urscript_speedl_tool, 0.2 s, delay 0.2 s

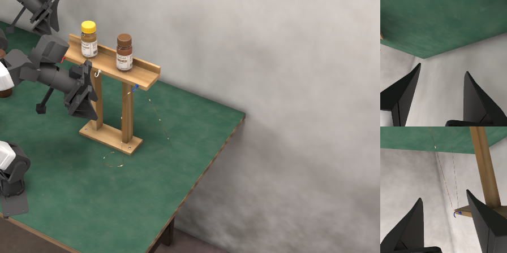R -186 1093 1297, 85 51 10, -11 -2 99, 75. L -385 1196 1800, 76 63 -14, 10 10 99, 75. Camera 1329, 5 66 75, 100 -7 0

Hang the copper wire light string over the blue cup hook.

speedl(in_tool([0.000, 0.000, 0.000, 0.00, 0.00, 0.00]), a=5) # right
rq_move(0) # right
speedl(in_tool([0.000, 0.000, 0.000, 0.00, 0.00, 0.00]), a=5) # left
rq_move(0) # left
